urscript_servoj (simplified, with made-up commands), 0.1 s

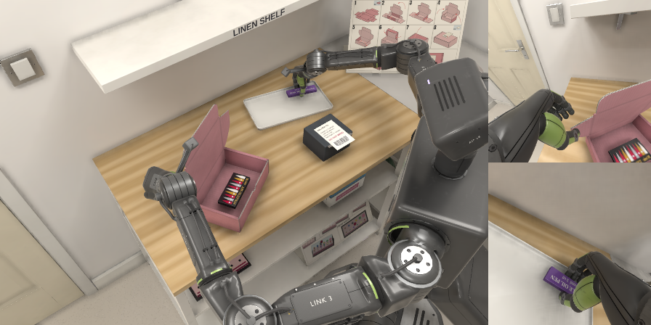R joints 73 70 -86 83 48 -65 77, 524 -536 800, -1 -1 -100, 63 -78 0, 30, tips 15 24 125, 21 69 126, 4 70 125, -12 70 122, -27 73 109. L joints 93 47 -80 86 84 -56 53, 614 163 1016, 2 -50 -87, -100 -3 -1, 28, tips 15 -26 124, 21 -69 125, 4 -69 125, -13 -69 121, -27 -70 109. Torso joints 341. Base. Camera 139 643 1846, 31 -56 -77, -90 -43 -6
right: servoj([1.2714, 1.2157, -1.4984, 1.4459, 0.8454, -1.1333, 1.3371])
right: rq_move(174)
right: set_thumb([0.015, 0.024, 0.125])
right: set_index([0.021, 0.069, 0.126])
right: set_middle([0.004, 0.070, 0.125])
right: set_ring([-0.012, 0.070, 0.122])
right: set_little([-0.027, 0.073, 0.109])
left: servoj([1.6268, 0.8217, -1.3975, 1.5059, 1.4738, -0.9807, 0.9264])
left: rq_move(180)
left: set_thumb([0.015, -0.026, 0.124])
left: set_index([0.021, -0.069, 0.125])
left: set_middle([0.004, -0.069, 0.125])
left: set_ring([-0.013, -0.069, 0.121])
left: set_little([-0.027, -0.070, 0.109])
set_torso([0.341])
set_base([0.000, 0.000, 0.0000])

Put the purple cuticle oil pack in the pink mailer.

right: rq_move(193)
right: set_thumb([0.015, 0.027, 0.125])
right: set_index([0.021, 0.066, 0.126])
right: set_middle([0.004, 0.065, 0.125])
right: set_ring([-0.012, 0.066, 0.122])
right: set_little([-0.027, 0.068, 0.109])
left: rq_move(181)
left: set_middle([0.004, -0.068, 0.125])
left: set_little([-0.028, -0.071, 0.109])
